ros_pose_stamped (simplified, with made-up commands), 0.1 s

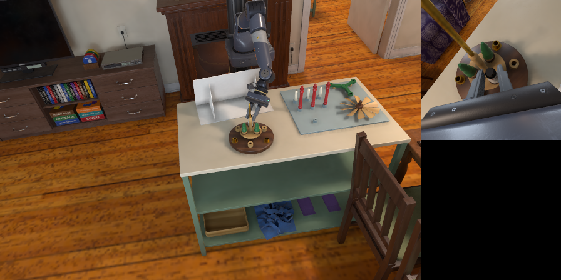R 736 -109 112, 51 -50 -71, -70 -72 0, 27. Base. Camera 1978 -354 1112, -75 2 -67, 12 99 -11
pose: {position: {x: 0.7361, y: -0.1090, z: 0.1123}, orientation: {x: 0.856, y: -0.347, z: 0.355, w: 0.147}}
gripper: {position: 0.0266}
base: {forward: 0.0000, left: 0.0000, turn_left: 0.000}

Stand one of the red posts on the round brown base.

pose: {position: {x: 0.7341, y: -0.1078, z: 0.1153}, orientation: {x: 0.856, y: -0.347, z: 0.355, w: 0.146}}
gripper: {position: 0.0346}
base: {forward: 0.0001, left: 0.0001, turn_left: 0.000}
